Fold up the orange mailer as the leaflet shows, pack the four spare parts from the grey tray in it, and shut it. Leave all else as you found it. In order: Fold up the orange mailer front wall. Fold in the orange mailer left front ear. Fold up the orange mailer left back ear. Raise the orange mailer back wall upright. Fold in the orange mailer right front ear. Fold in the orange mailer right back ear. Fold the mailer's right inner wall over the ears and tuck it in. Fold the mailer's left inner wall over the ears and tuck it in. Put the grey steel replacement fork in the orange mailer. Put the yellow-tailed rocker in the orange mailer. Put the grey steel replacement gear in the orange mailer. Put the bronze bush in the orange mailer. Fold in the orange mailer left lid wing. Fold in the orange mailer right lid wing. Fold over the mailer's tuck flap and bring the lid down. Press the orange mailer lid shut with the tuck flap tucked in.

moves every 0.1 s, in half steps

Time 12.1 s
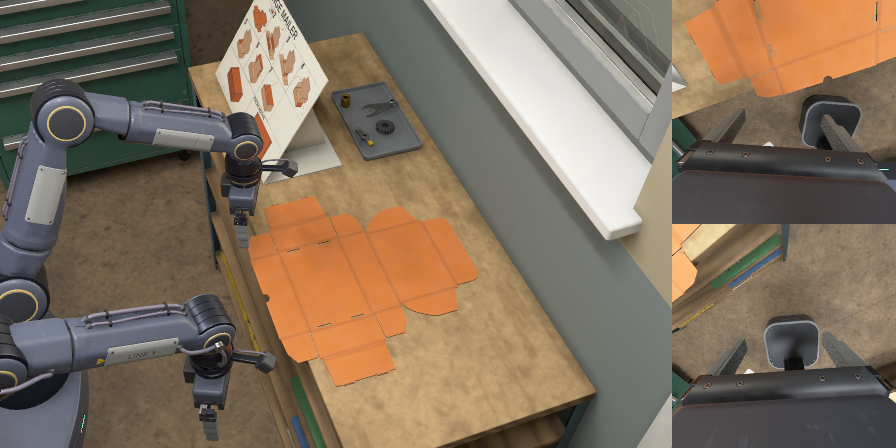C549 R464814425500600500494500400110e400725390 L468817529500600500494500400110e398728508

R499498498 L499498498
R499494498 L499492498
R497482499e501482502 L497480499e500482500
R496464498e501464502 L496464498e500464500
R496450498e500454500 L496450498e500454500
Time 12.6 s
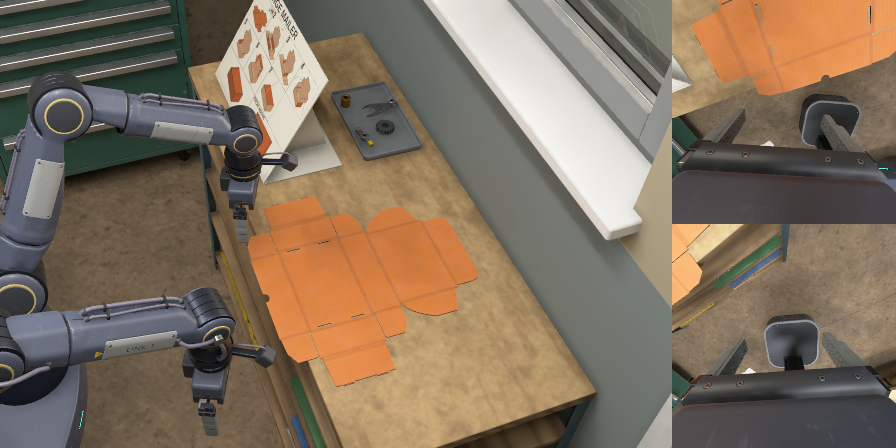C549 R464808425500600500494500400110e400721390 L468811529500600500494500400110e398725508

R499444498e499456498 L499444498e499456498
R499448498e499458498 L499448498e500458500
R499456498e500458500 L499454498e501458502
R496458498e503458501 L497458499e503458501
R497460499e503458501 L499460498e503458501
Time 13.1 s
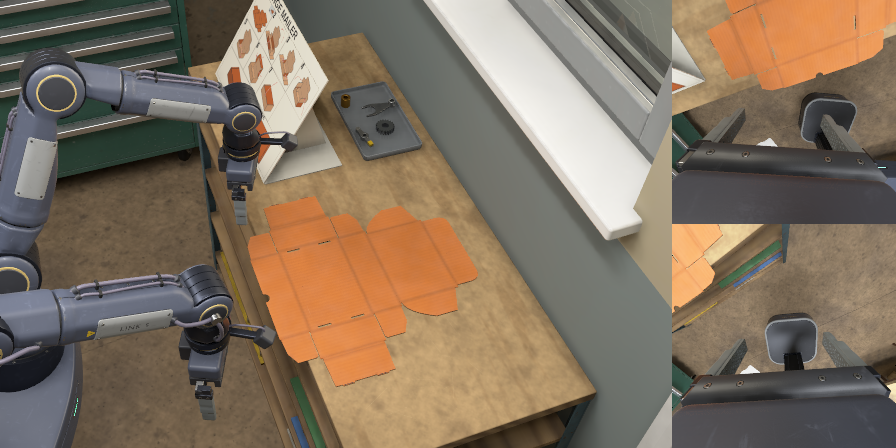C549 R464796425500600500494500400110e400710390 L468799529500600500494500400110e398713508

R499470498e505460504 L498468497e505460501
R499486498
hold
hold
hold
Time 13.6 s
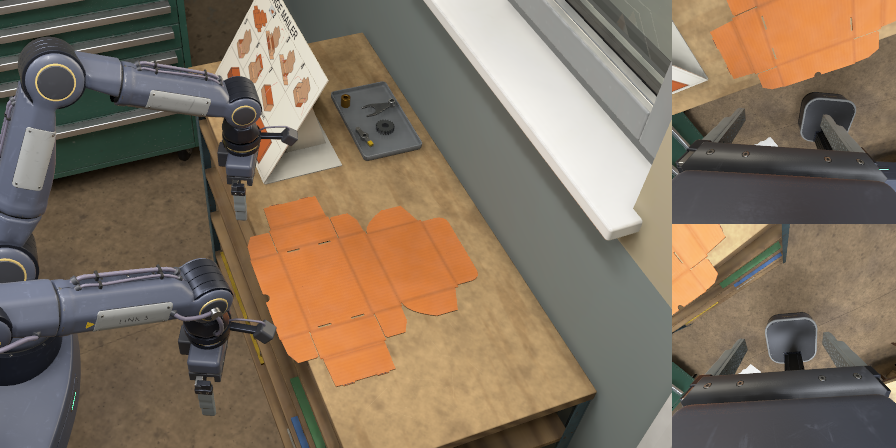C549 R464793425500600500494500400110e400705390 L468796529500600500494500400110e399708509

R496496498
B501500501
B506504507
B515511520
B526520534
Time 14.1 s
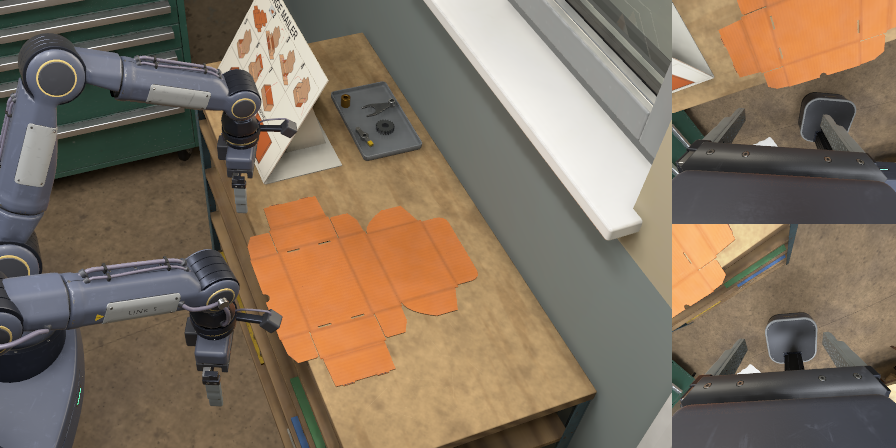C549 R467793432500600500498500400110e404705393 L468796535500600500498500400110e399708511

B536528547
B544534556
B548537563
B549538565
B548539566
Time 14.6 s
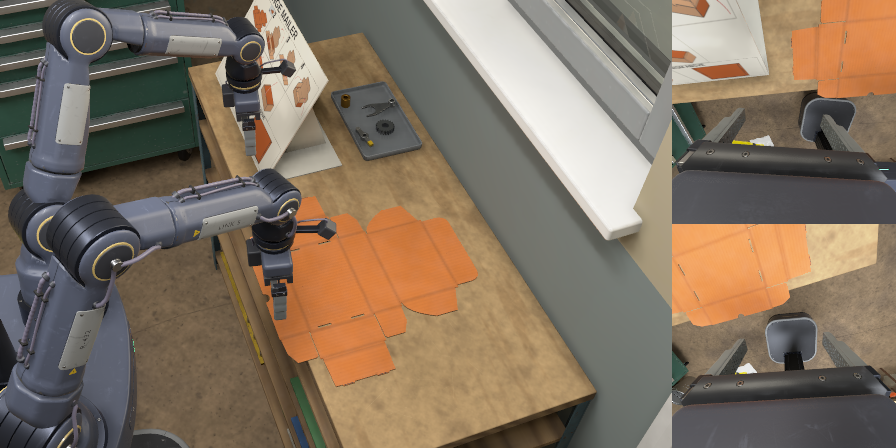C549 R488793476500600500519500402110e432705422 L465796577500600500520500402110e403708537

B544535560
B538530550
B532524541
B522516528
B510507514
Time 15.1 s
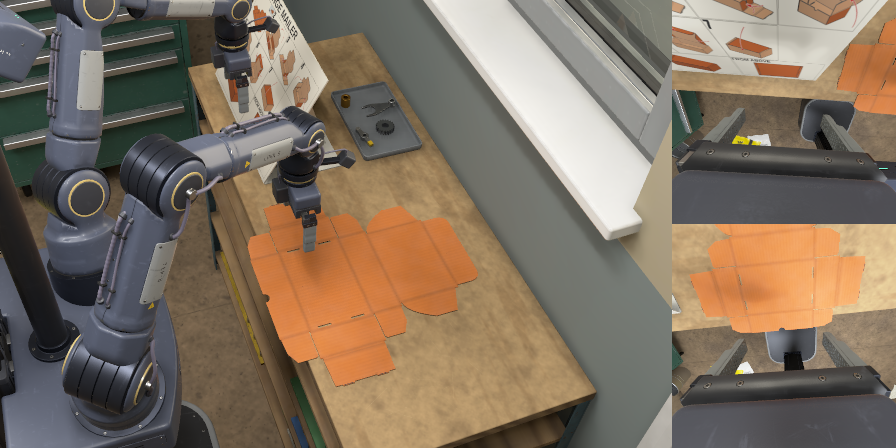C549 R495793508500600499534500406110e450704449 L457797605500600499534500406110e401708557

hold
hold
hold
hold
hold
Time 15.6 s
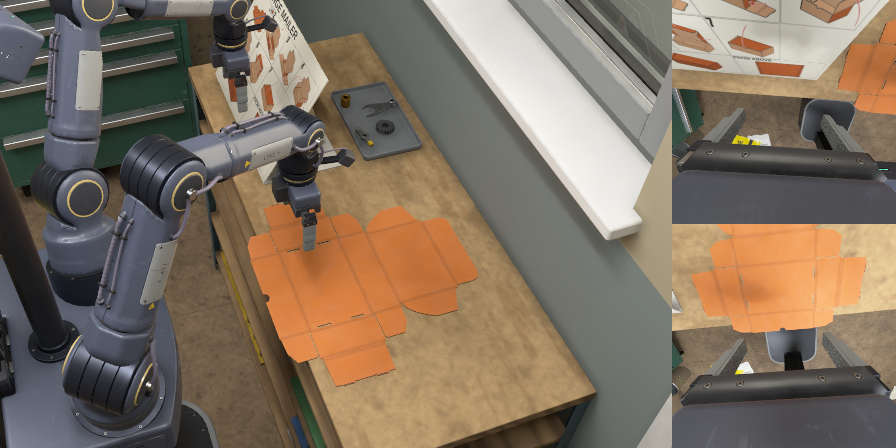C549 R495793508500600500534500406110e450705450 L457796605500600500534500406110e401708558

hold
hold
R504506495 L506504471502512499484
R511516495 L513514445505526497500
R516522492501500497500 L518516430507534496500
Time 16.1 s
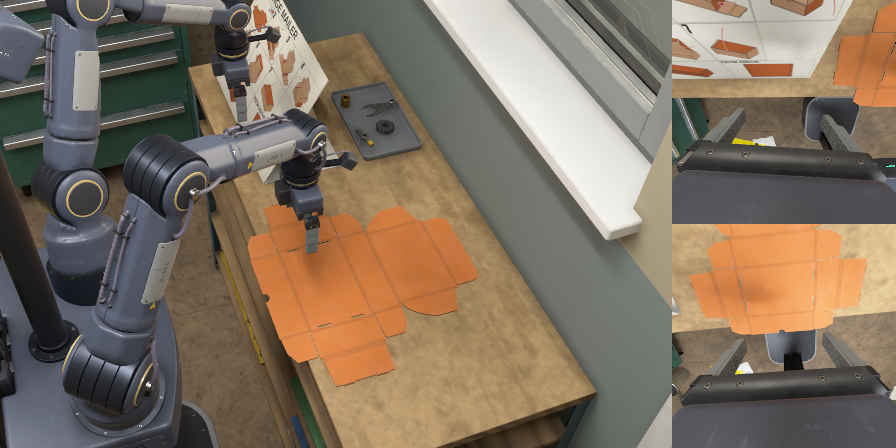C549 R496795508500600500534500406110e451705451 L459798598501600502523502403105e400707557

R518524491 L520516425507536496500
R522528489502500496500 L519518423506536499500
R524532490 L518516426506536499500
R524534490501500497500 L520518422507538496500
R525534492501500497500 L520518425507536496500
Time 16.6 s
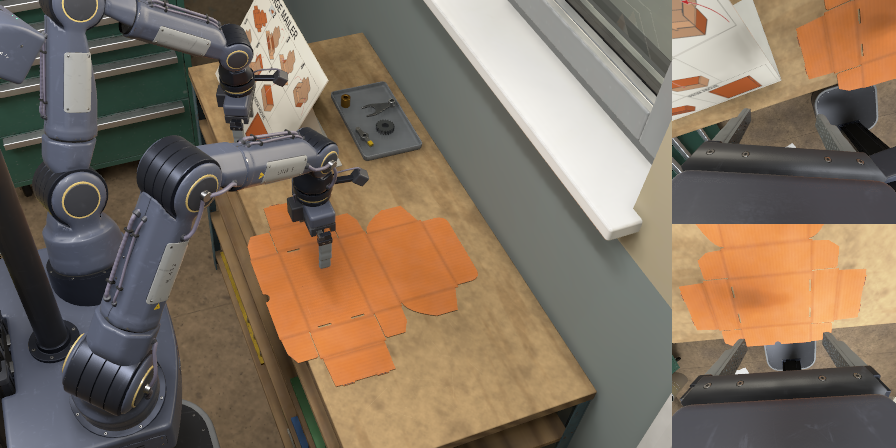C549 R503804506503600501534500406110e455708453 L465804578505600507489508401094e398704552

R525534492502500496500 L520518425505536497500
R526534489502500496500 L520516425505536497500
R526532489502500496500 L520516425507536496500
R526534489502500496500 L520518422507536496500
R524536490 L519518423505536497500
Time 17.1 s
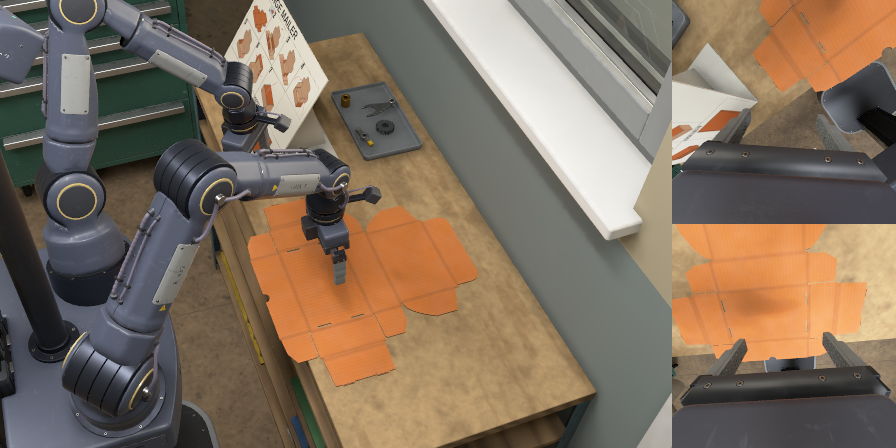C549 R510813504506600502535500406110e460711455 L470809559511599510458514411094e400703550

R525536492501502497500 L519518423505536497500
R522536494501502495500 L520518425507536496500
R516538492 L520518425507536496500
R512540493502500496500 L519518423505536497500
R509542495 L520518425505534497500
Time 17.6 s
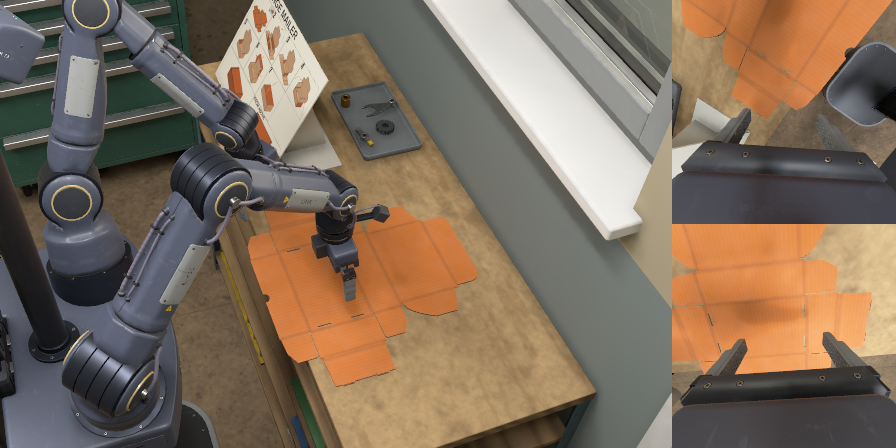C549 R515824502509600503534500406110e465716458 L476814539518598511431520430094e408704549

R505540497501500497500 L520522425508536498500
R503538498501500497500 L519530427507536496500
R502532499502500496500 L514546449507536496500
R499530498 L509562469505536497500
R497526499501500497500 L503566482505534497500
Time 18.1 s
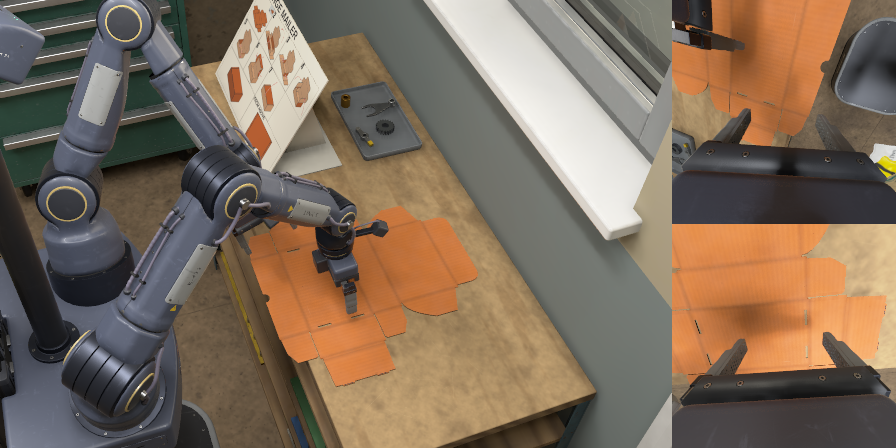C549 R516834502511599504534500406110e468720462 L480826526524597510413526458094e423708545

R499520498 L500558493505528497500
L498534497502516499500
R499500498
R497498499
L497498499502500499500
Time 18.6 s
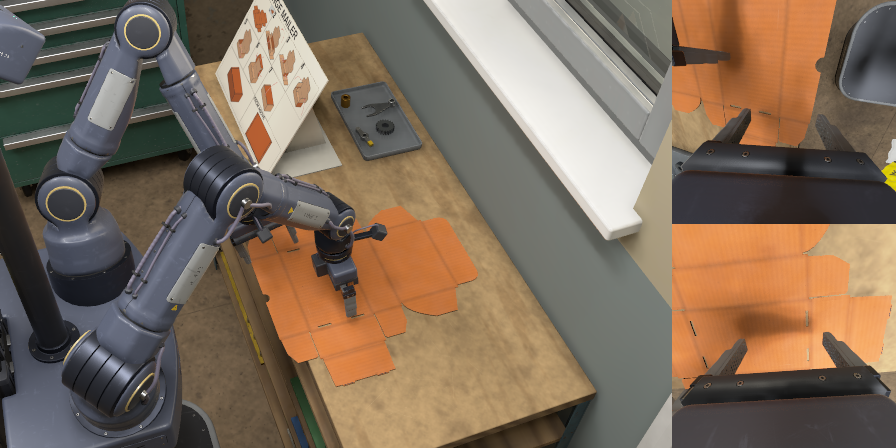C549 R516836502511599504534500406110e468721463 L480832525526596509410527467094e429710544

hold
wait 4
R498498497 L499496498
hold
hold
hold
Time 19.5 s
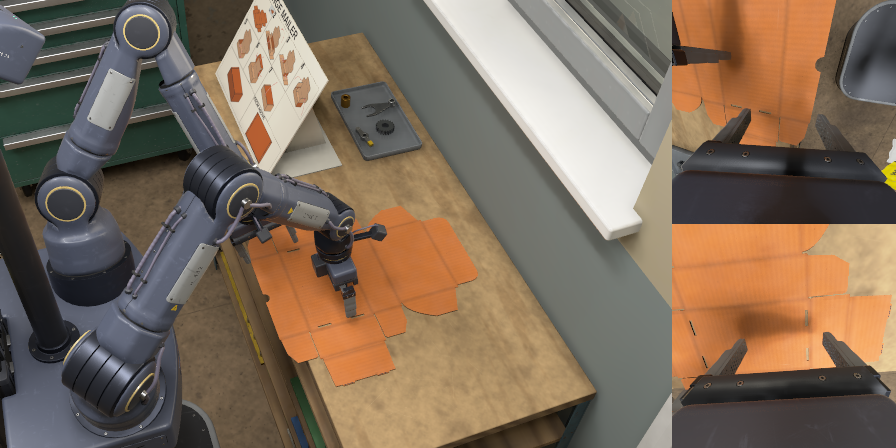C549 R516836502511599504534500406110e468721463 L480832525526596509410528467094e429710544

R499514498 L495510499502500496500e510504496
R499532498 L491520496502500492500
R499542498 L490530495503500489500
R499540498 L491536496504500488500
R497534499 L496538498506500487500
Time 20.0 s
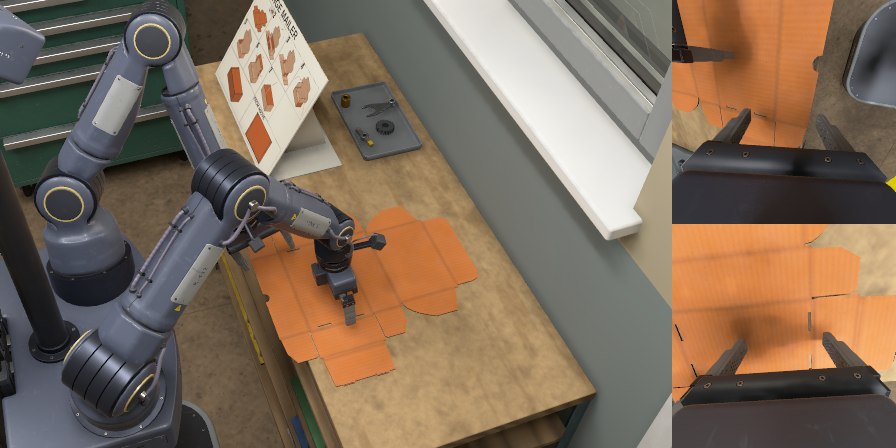C549 R516843502511599504534500406110e471726466 L479838525533594512412535468094e435712540

R497526499 L503536501504500488500
R497518499 L503528501504500491500
R499520498 L502518499502500492500
R499522498 L502508499
hold
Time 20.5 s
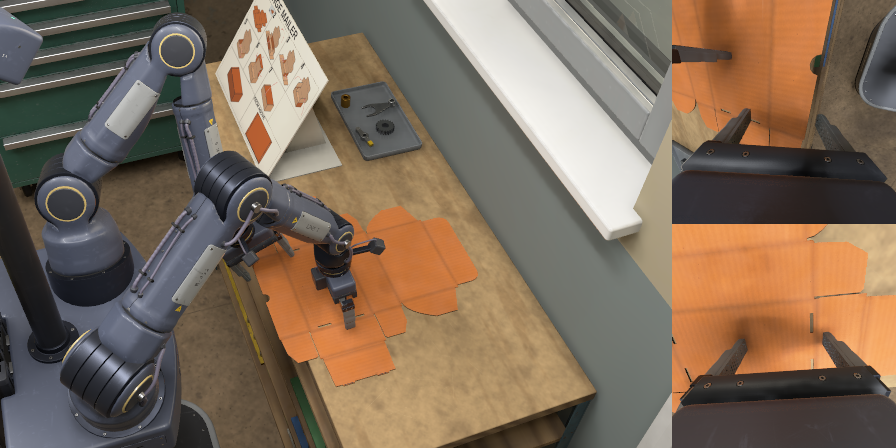C549 R516846502511599504534500406110e472727467 L479845525540591514415542469094e442720545

hold
hold
R499524498 L515498505
L529496508
L525484506
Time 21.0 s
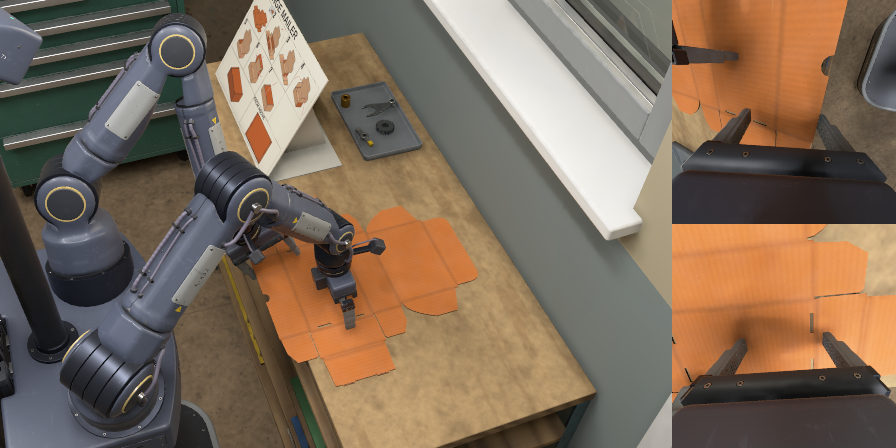C549 R516846502511599504534500406110e472727467 L482844526540591514415542469095e442720544

L511470503501500502500
L512462504499500505500
L519464507496498512500
L524466509495498515500e474476488
L530470507495500515500e483496522
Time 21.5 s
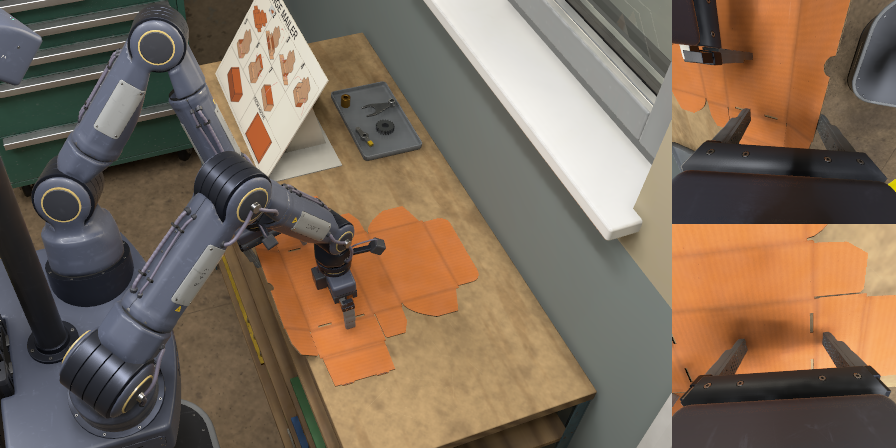C549 R516846502512599504533500405110e472727467 L485836527530595512411532468095e436712539

L534476510493500519500e488510542
L541480513491500520500e502522546
L546486514490500522500e515532544
L549496515491500524500
L549504515490500522500
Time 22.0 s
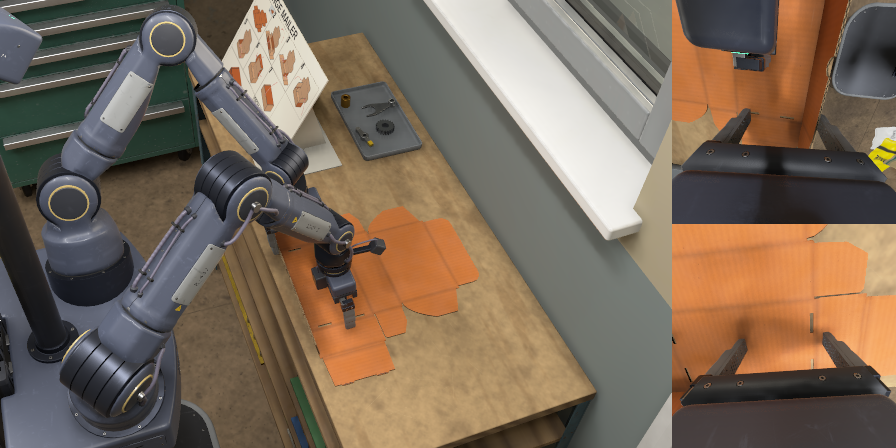C549 R516846502511599504533500405110e472727467 L495833531508600504406509467095e438719550

L547510516494498513500
L546516514
L541524513
L534528510501500497500
L520520506
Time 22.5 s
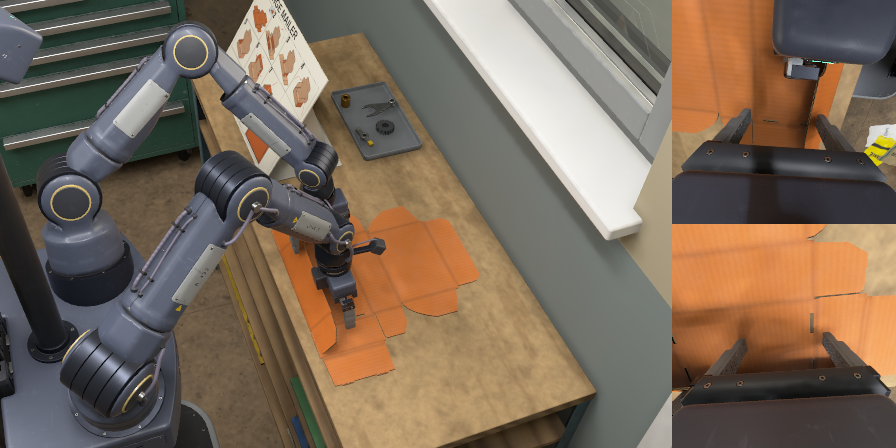C549 R516846502511599504533500405110e472727467 L505838534504600501406504466095e446728553

L507510503
hold
hold
hold
hold
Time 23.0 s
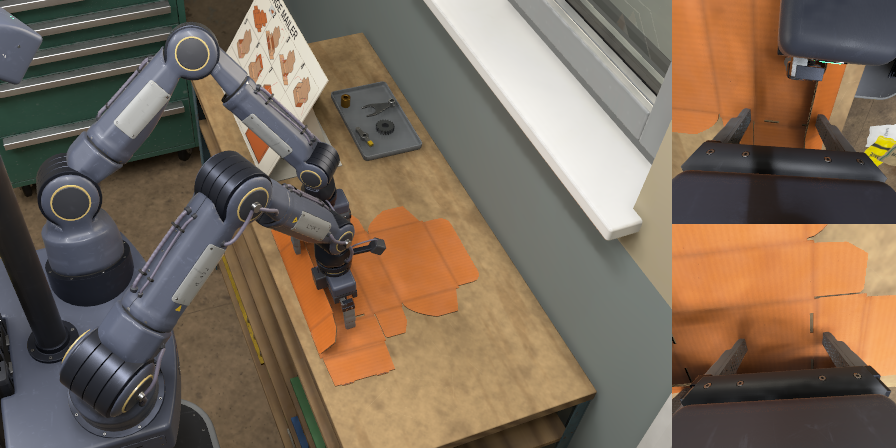C549 R516846502511599504533500405110e472727467 L505838534504600501406504466095e446729553

hold
hold
L463486504501484497500
L422472510499468498500
L400482524497462499500
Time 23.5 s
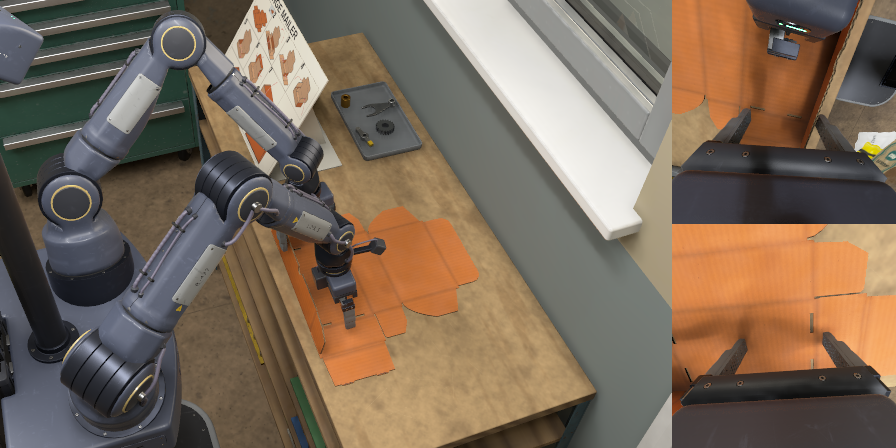C549 R516846502511599504533500405110e472727467 L495834536504600501412504452094e441724553

L403504541498462501500
L432530561498462501500
L469544575498462501500
L514538576497462502500
L547522565497462502500
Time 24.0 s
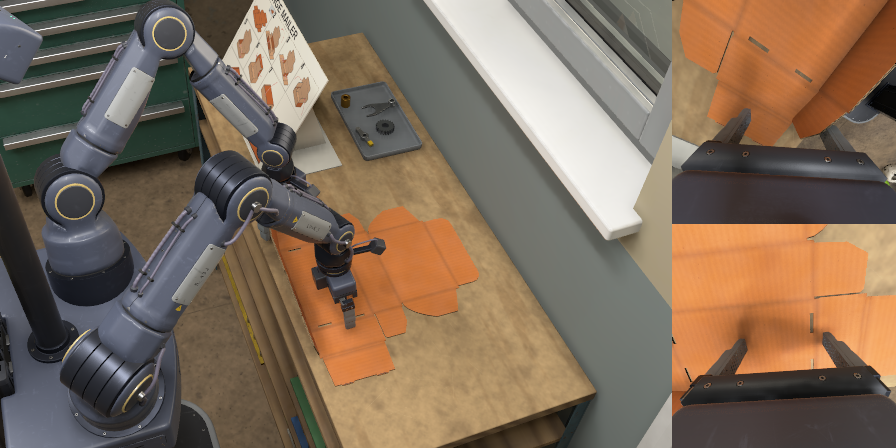C549 R516846502511599504533500405110e472727467 L486842553503600500434502425094e434722559

L566510539498462501500
L567504506498462501500
L556500468498462501500
L533500442498462501500
L507500428498462501500
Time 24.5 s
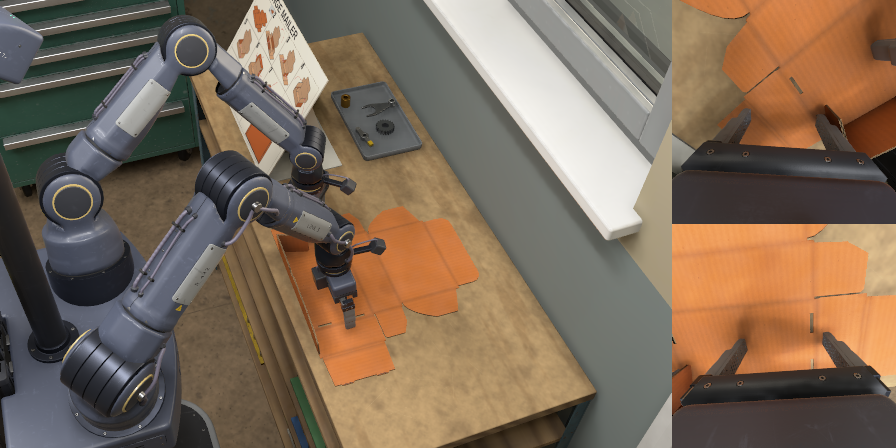C549 R516846502511599504533500405110e472727467 L499843548502600498464499407094e444728555

L483500430498462501500
L465500446498462501500
L457500463498462501500
L462500483497462502500
L476500496497462502500
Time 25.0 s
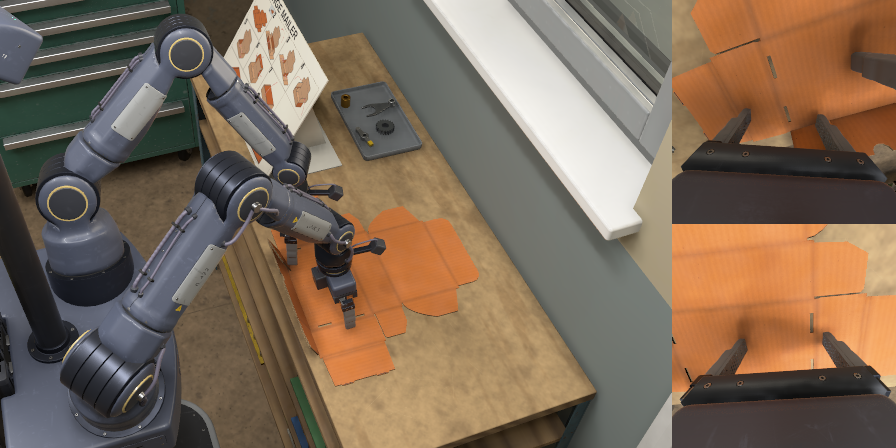C549 R516846502511599504533500405110e472727467 L491844538501600497499497400094e444723547

L507500515497462502500
L534498529497462502500
L556496538498462501500
L572494541498464501500
L578492536498478501500
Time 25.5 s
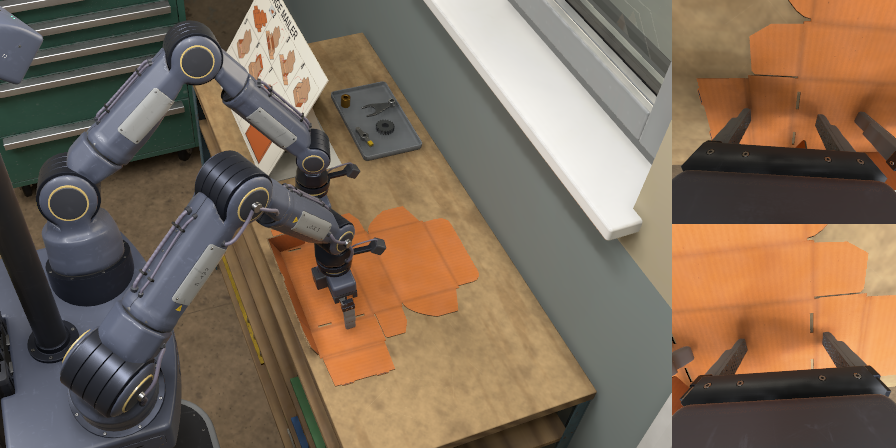C549 R516846502511599504533500405110e472727467 L503843547501600495532495405094e447727548

L581490533
L574488525
L563492523
L535506511
L511522503
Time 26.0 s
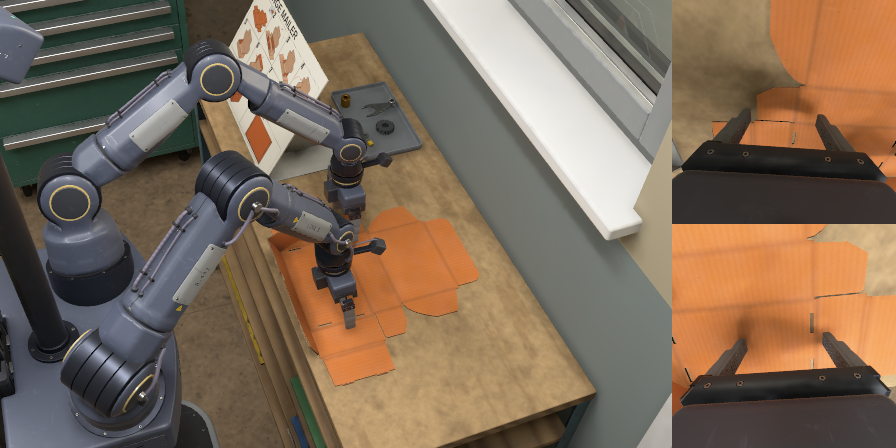C549 R516846502511599504533500405110e472727467 L518842552501600495533495406094e455737549

L501526497
L501522497
L503510486
L507502477
L506500480
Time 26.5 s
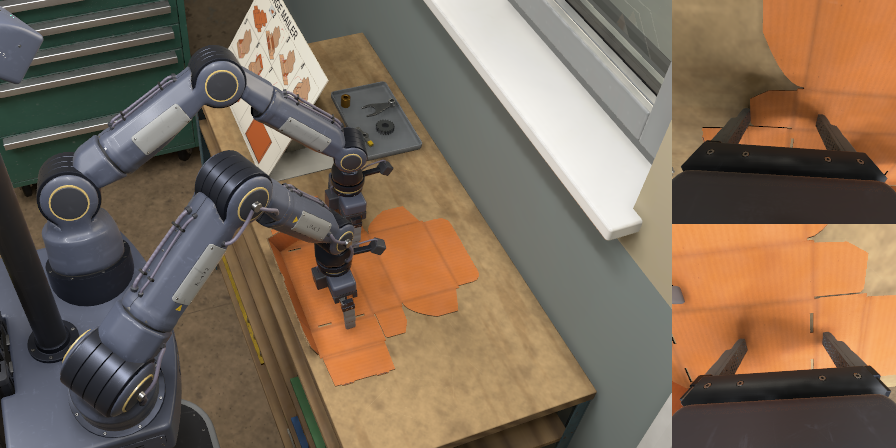C549 R516846502511599504533500405110e472727467 L519846551501600496533496406096e457739548

hold
hold
L504490484
L504480484
L505472481
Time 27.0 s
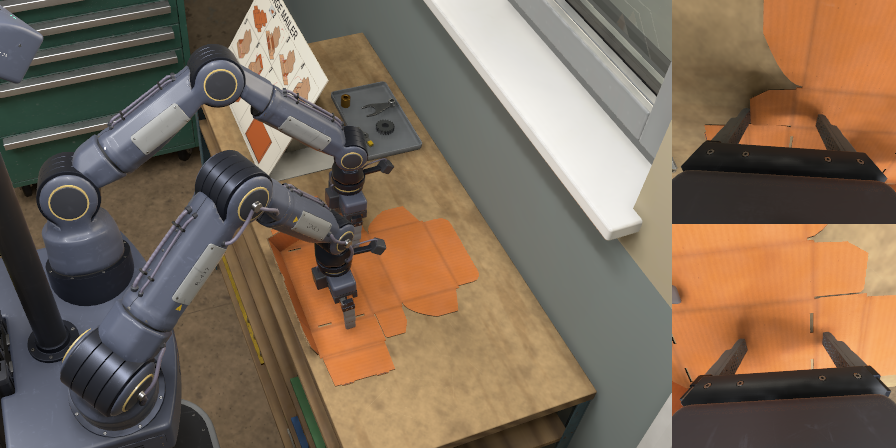C549 R516846502511599504533500405110e472727467 L519844551501600497533497406096e457738547

L505468478
L508470474
L506474475
L500488496
L493506519
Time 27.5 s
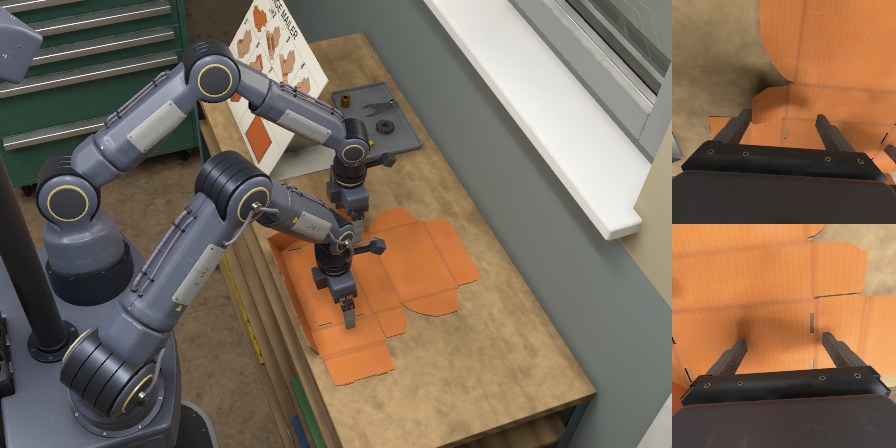C549 R516846502511599504533500405110e472727467 L519838549501600496533496406094e455735546

L491532524
L496546512
L503534489
L507508477
L507486477
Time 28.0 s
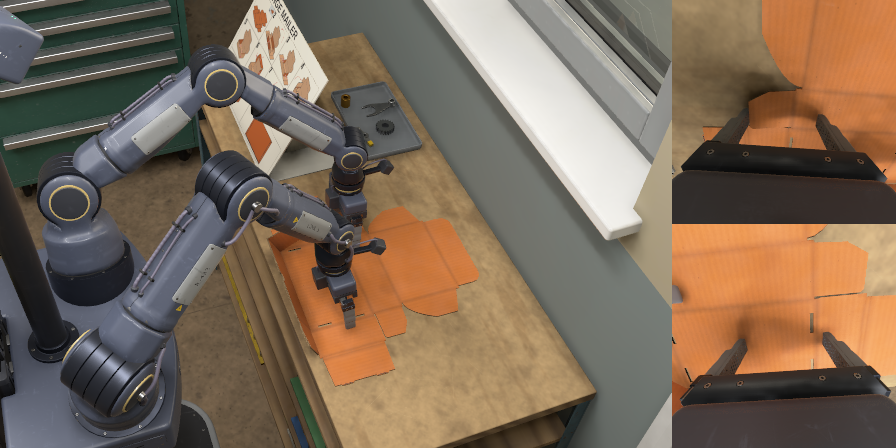C549 R516846502511599504533500405110e472727467 L519845551501600496533496406096e457739548

L505476478
L507468473
L508464467
L511464460
L512470455
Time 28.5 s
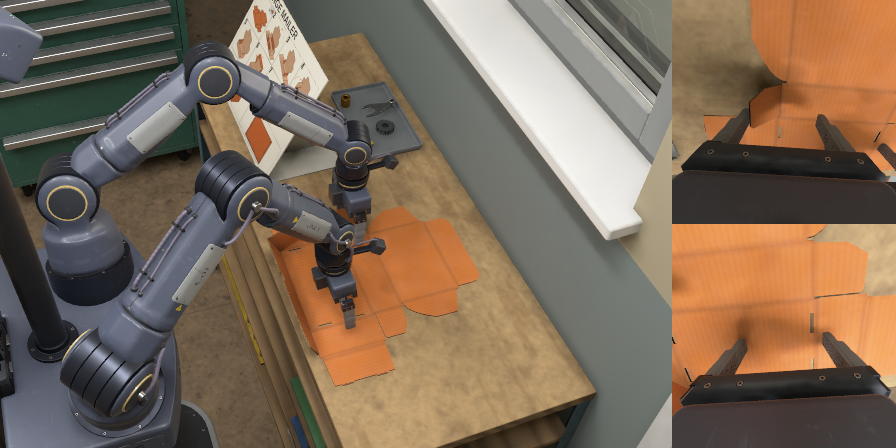C549 R516846502511599504533500405110e472727467 L521836545501600496533496406095e455734544

L516480446
L518488445496500498482e505500485
L516494450488500496500
L514498458479500492500
L512512462473500491500
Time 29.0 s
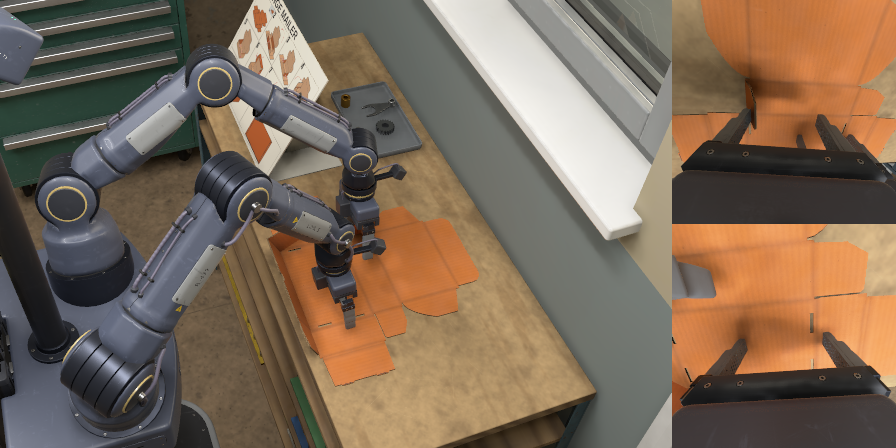C549 R516846502511599504533500405110e472727467 L525834532505599486532485407090e456735543

L512524462473500491500
L511534468482500494500
L507532477
L502522485
L501504497501500502474
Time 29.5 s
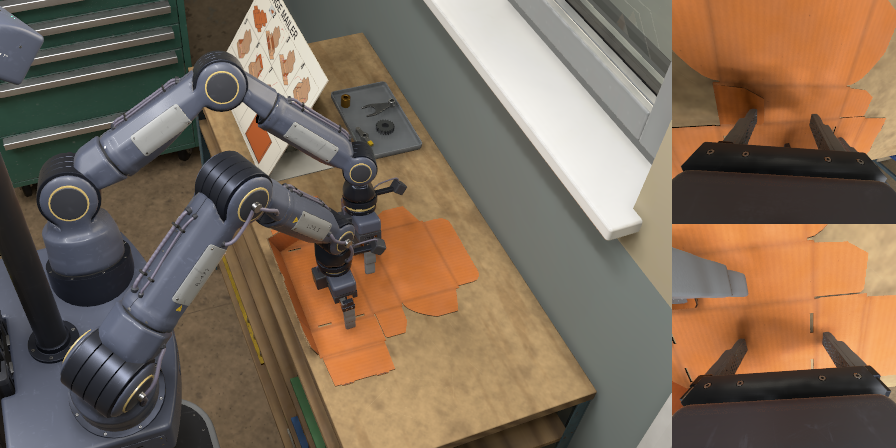C549 R516846502511599504533500405110e472727467 L527841526508597476532474409070e458740546

L497476518506500510500
L495456538512500523474
L489462558513502529500
L485484572514504531494
L483512580516504530500
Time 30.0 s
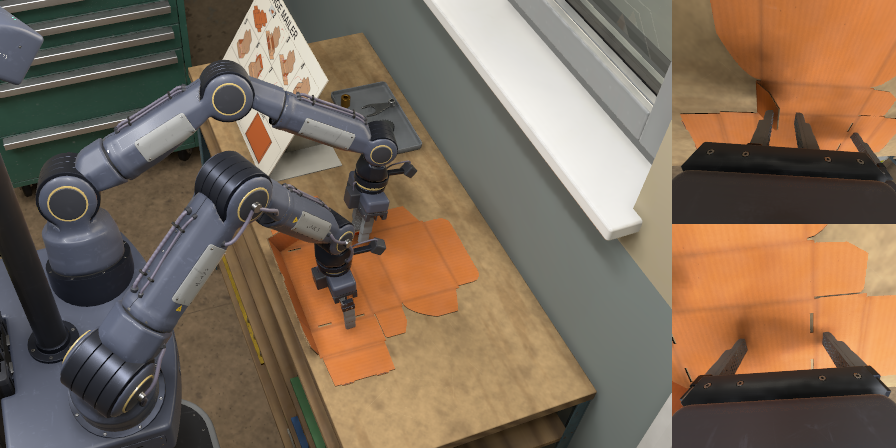C549 R516846502511599504533500405110e472727467 L525835540486598486534492406031e461744543

L484528573514504527500
L488522545509502518500
L496508516
hold
L501500497500500500469
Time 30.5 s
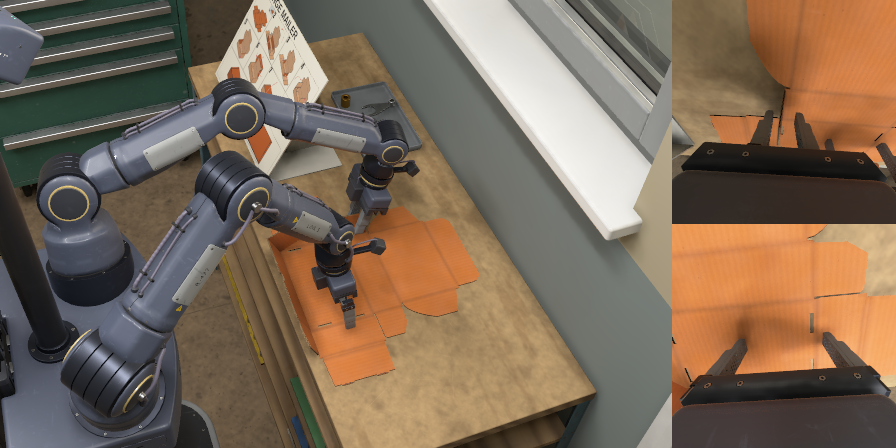C549 R516846502511599504533500405110e472727467 L523838548475597492533500406031e465753543

hold
hold
hold
hold
hold
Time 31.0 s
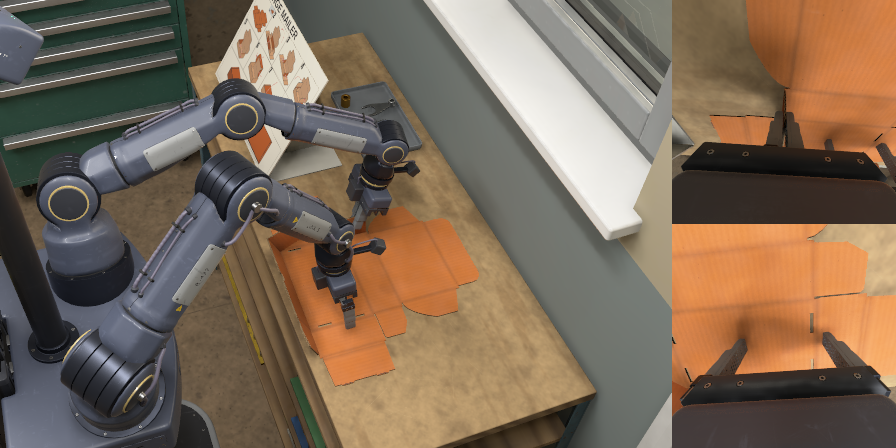C549 R516846502511599504533500405110e472727467 L523838549475597492533500406003e466754543

hold
hold
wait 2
L495496496503500486507
L491492494509500473500
L489490493510500466500
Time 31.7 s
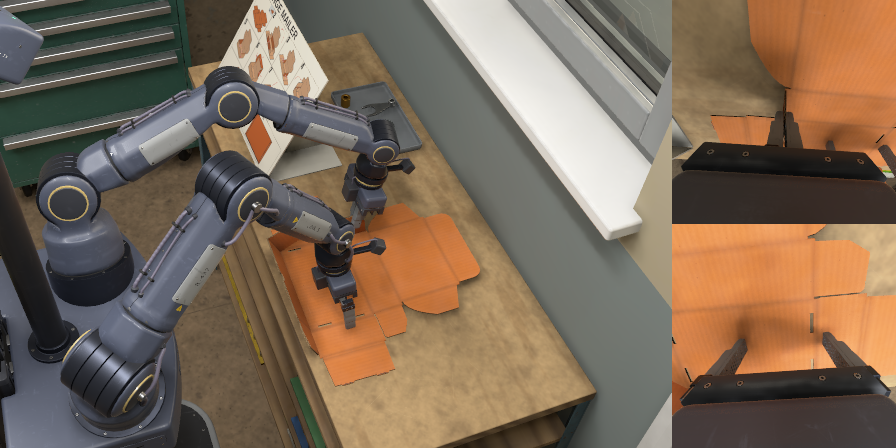C549 R516846502511599504533500405110e472727467 L522838548485599496533501406002e462745543

L489490493510500466500
L486490492510500466500
L483490492511500468500
L482490490510502470500
L479490489508502474500
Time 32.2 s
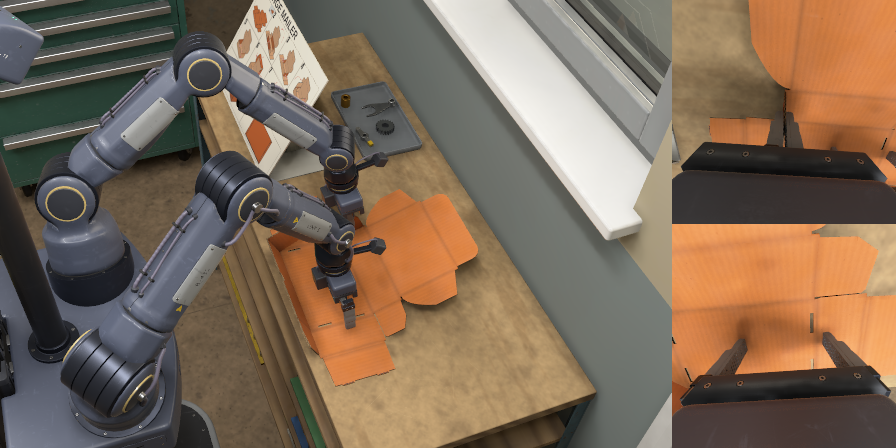C549 R516846502511599504533500406110e472727467 L520836547516598507533501406003e451727541

L473492486503502486500
L466494483
L459500478497502502507
L456506478498502504500
L456514478
